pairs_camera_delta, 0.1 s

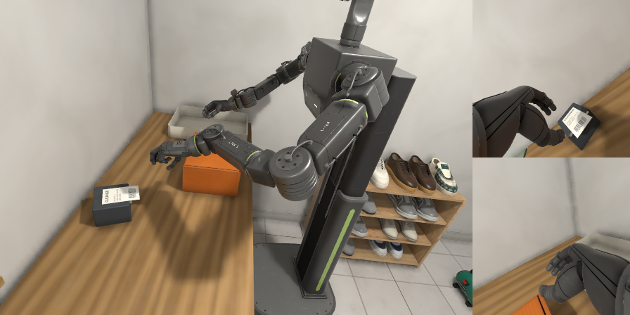R -133 -194 1245, -70 69 -17, -62 -47 63, 25, tips 12 20 104, 17 58 105, 3 58 105, -10 58 102, -23 60 92. L -234 20 868, -55 71 44, 84 45 31, 34, tips 13 -17 104, 20 -63 105, 5 -63 105, -8 -33 56, -18 -33 50. Base. Camera 704, 11 -85 -52

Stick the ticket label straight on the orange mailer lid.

R: position x=+0 y=+0 z=+0 thumb thumb_x=+0 thumb_y=+0 thumb_z=+0 index index_x=+0 index_y=+0 index_z=+0 middle middle_x=+0 middle_y=+0 middle_z=+0 ring ring_x=+0 ring_y=+0 ring_z=+0 little little_x=+0 little_y=+0 little_z=+0 | L: position x=-23 y=+8 z=+13 rotation rx=+0.3 ry=-6.2 rz=-3.2 grip=-6 thumb thumb_x=+0 thumb_y=-2 thumb_z=+0 index index_x=+0 index_y=+5 index_z=+0 middle middle_x=+0 middle_y=+5 middle_z=+0 ring ring_x=+0 ring_y=+0 ring_z=+0 little little_x=+0 little_y=+0 little_z=+0 | base forward=+0 left=+0 turn_left=+0.0
